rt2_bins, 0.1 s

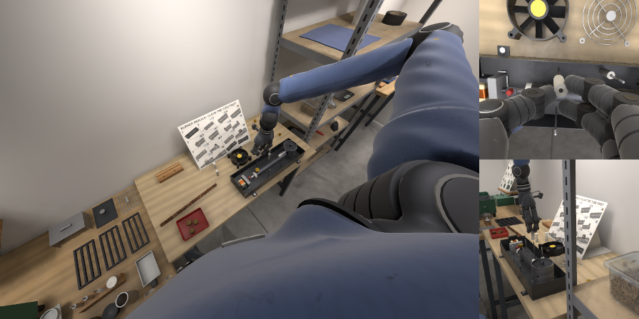R 578 -363 1011, 8 2 -100, 23 -97 0, 3, tips 0 -14 176, 15 15 178, -15 9 175. Base. Head -24 55. Camera 122 -38 1724, 52 -23 -82, -41 -91 0

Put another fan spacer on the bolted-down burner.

0 128 129 127 125 126 128 255 128 128 128 128 128 128 128 128 128 128 128 128 128 128
